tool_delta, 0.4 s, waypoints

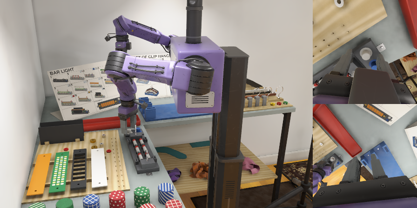R -183 409 1696, 0 100 0, 21 0 98, 32. L -140 667 1416, 0 100 0, 52 0 86, 65. Base. Camera 1540, 0 36 93, 100 1 0

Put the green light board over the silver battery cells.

R500500500 L503422471499499517500 B500500500
